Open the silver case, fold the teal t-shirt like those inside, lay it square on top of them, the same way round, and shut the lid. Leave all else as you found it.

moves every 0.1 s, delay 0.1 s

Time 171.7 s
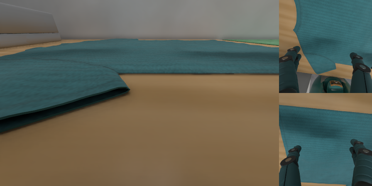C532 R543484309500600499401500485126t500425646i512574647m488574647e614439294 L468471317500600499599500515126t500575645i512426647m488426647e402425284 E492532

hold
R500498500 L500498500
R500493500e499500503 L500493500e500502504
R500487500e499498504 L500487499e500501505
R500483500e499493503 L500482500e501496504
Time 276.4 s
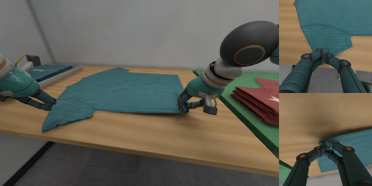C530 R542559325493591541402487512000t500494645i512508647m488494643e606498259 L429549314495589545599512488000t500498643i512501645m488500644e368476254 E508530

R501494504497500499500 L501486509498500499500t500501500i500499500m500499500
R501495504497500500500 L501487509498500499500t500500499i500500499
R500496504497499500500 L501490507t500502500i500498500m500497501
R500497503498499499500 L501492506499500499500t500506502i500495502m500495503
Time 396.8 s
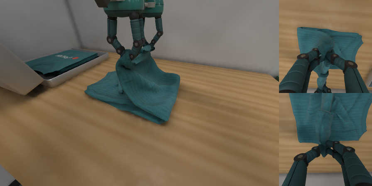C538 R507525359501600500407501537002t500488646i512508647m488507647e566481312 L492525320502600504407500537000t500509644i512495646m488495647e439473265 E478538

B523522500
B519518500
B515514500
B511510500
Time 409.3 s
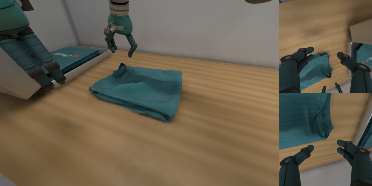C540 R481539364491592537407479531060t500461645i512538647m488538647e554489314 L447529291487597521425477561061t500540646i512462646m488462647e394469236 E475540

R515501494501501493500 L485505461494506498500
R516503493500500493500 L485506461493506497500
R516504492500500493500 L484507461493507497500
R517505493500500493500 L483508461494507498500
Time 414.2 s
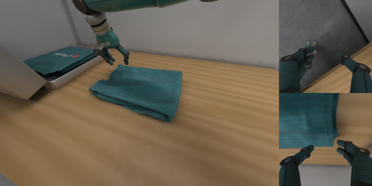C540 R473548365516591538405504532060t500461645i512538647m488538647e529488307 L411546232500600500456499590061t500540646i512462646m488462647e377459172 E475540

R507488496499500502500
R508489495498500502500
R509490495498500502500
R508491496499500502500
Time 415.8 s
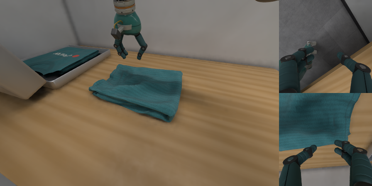C540 R495538351501597525406492533043t500470645i512530646m488530646e566490315 L411546232500600501456499590061t500540646i512462646m488462647e377459172 E475540

R533499480493500506500m500501500
R533499479493500506500t500496501
R533500479493500506500
R534502479493500506500e545498487
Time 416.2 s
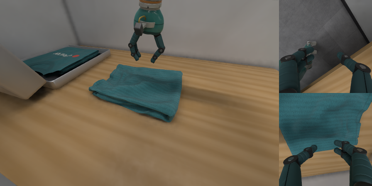C540 R507538343493598517407488533045t500468645i512531646m488530646e585491311 L411546232500600501456499590061t500540646i512462646m488462647e377459172 E475540

R533504480493499506500
R532505481494499506500
R531507481494499506500
R529508482494499505500
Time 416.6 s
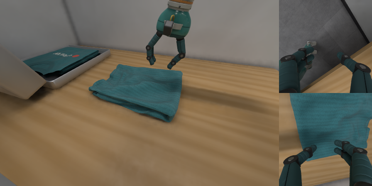C540 R523540333483598507408482534046t500468646i512531646m488531646e603490304 L411546232500600501456499590061t500540646i512462646m488462647e377459172 E475540

R527508484494499504500
R525508486495500504500
R521507487496500504500
R518506489496499503500
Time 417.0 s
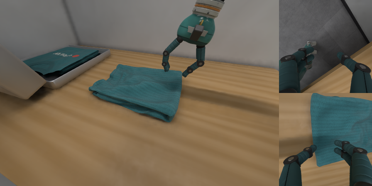C540 R534543326477597499409479535046t500468646i512531646m488531646e615487296 L411546232500600501456499590061t500540646i512462646m488462647e377459172 E475540

R510504494
R503502498
hold
hold
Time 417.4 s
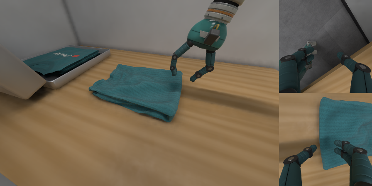C540 R536544325476597497409478534046t500468646i512531646m488531646e618487294 L411546232500600500456499590061t500540646i512462646m488462647e377459172 E475540

hold
hold
hold
R501499501
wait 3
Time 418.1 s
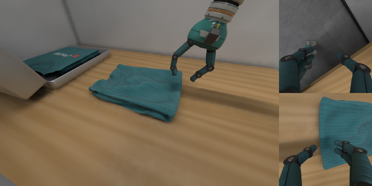C540 R536544325476597497409478534046t500468646i512531646m488531646e618486294 L411546232500600500456499590061t500540646i512462646m488462647e377459172 E475540

R500506500
R500512499
R500517499
R500519500500501501500
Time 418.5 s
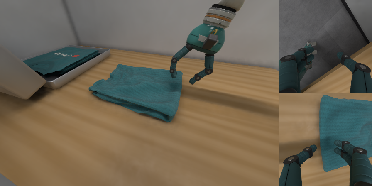C540 R536549325476597497409478535046t500468646i512531646m488531646e618489294 L411546232500600500456499590061t500540646i512462646m488462647e377459172 E475540

R501520500
R501519500
R500517500
R500514500
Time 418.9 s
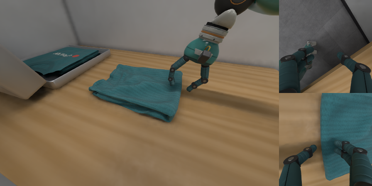C540 R537556325475597497409478535046t500468646i512531646m488531646e617493293 L411546232500600500456499590061t500540646i512462646m488462647e377459172 E475540

R501508499
hold
R500500500
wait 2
R500501500
R500502500
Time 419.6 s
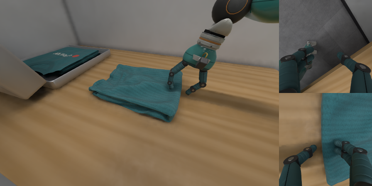C540 R537558325475597497409478535046t500468646i512531646m488531646e617494292 L411546232500600500456499590061t500540646i512462646m488462647e377459172 E475540

R500503500
R500503500
R500503500
R500503500
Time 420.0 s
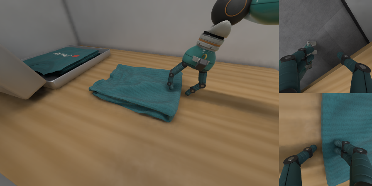C540 R537560325475597497409478535046t500468646i512531646m488531646e617494292 L411546232500600500456499590061t500540646i512462646m488462647e377459172 E475540

R500503500
R500502500
R500502500
hold
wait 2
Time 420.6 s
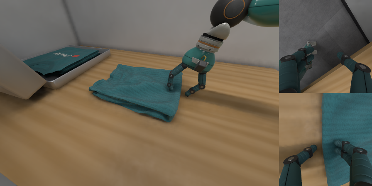C540 R537560325475597497409478535045t500468645i512531646m488531646e617495292 L411546232500600500456499590061t500540646i512462646m488462647e377459172 E475540

hold
hold
hold
Rt500499500
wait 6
Rt500504500i500495500m500495500
R499502500501500502500
R498502501501500503500t500505500
R497502501501500503500t500504500i500496500m500495500
R497502501501500503500t500504500i500496500
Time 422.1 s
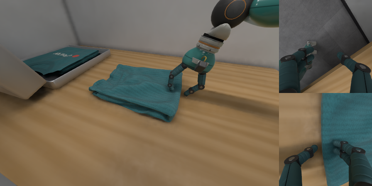C540 R536560325473596498410475535036t500473645i512526646m488526646e617495292 L411546232500600500456499590061t500540646i512462646m488462647e377459172 E475540

R497502501501500503500t500504500i500496500m500495500
R497502501501500503500t500504500i500496500m500496500
R497502501501500503500t500504500i500496500m500496500
R497501500501500503500t500504500i500496500m500496500
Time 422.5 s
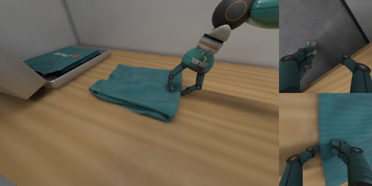C540 R535560325470595499411472535027t500477645i512522646m488521646e618495291 L411546232500600500456499590061t500540646i512462646m488462647e377459172 E475540

R497502500501500503500i500496500m500496500
R498502501501500503500t500503501i500496500m500496500
R498502501501500503500t500503501i500496500m500496500
R498502501501500502500t500503501i500496500m500496500
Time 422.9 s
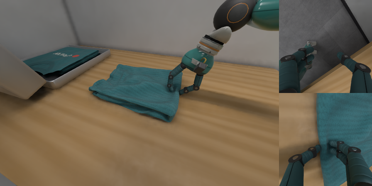C540 R534561326465594501412467534017t500482645i512517646m488516646e619496290 L411546232499600501456499590061t500540646i512462646m488462647e377459172 E475540

R497503501501500502500t500504500i500496500m500495500
R497502501501500503500t500504500i500496500m500495500
R497502501501500503500t500503501i500496500m500495500
R498502501501500503500t500503501i500496500m500495500
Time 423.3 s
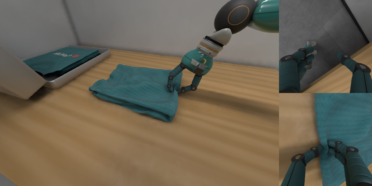C540 R533561326462593502413464534007t500487645i512512646m488512647e619496289 L411546232500600500456499590061t500540646i512462646m488462647e377459172 E475540

Rt500504501i500496500m500495500
R500503500t500504500i500496500m500494499
Rt500505500i500495500m500493499
Rt500501500i500495500m500493499
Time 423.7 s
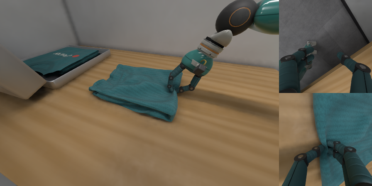C540 R532561326461592503414462534001t500490646i512509648m488509648e620497289 L411546232500600500456499590061t500540646i512462646m488462647e377459172 E475540

Ri500494500m500498499
Ri500493499
Ri500492499
R500502500t500508497i500492496m500491497
Rt500519490i500483491m500482492
Rt500529482i500476485m500474486
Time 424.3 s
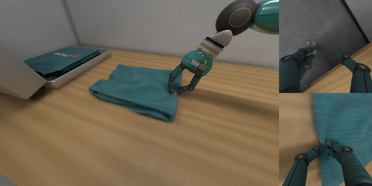C540 R532561326461592503414462534000t500491645i512506647m488507647e620497289 L411546232500600500456499590061t500540646i512462646m488462647e377459172 E475540

Rt500530481i500475485m500474486
R500502500m500475486
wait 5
L500500500
hold
hold
hold
hold
R500496501 L500501500
R499490501
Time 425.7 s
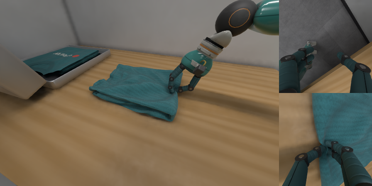C540 R532561326460592503414462534000t500493645i512505647m488506646e620497289 L411546232500600500456499590061t500540646i512462646m488462647e377459172 E475540

R499485501 L500500500
R498482501
R497479501
R497477502
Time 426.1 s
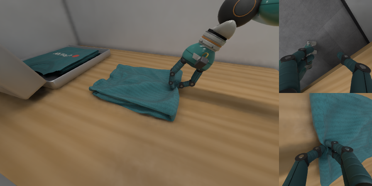C540 R531554326461592503414462534000t500493645i512505647m488505646e620493290 L411546232500600501456499590061t500540646i512462646m488462647e377459172 E475540

R496475503
R496474502
R495474502
R496474503
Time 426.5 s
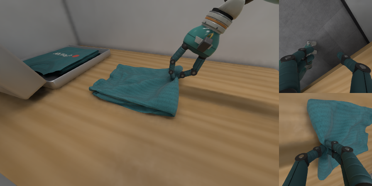C540 R530544327461592503414462534000t500493645i512505647m488505646e619489292 L411546232499600500456499590061t500540646i512462646m488462647e377459172 E475540

R496474503
R495474502
R495475502
R496476503
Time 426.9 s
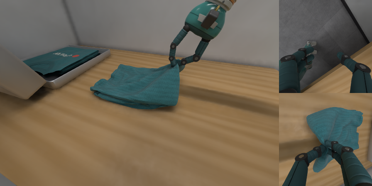C540 R528532328461592503414462534000t500493645i512505647m488505646e618484295 L411546232499600500456499590061t500540646i512462646m488462647e377459172 E475540

R496478503
R496481503
R497484503
R498486502
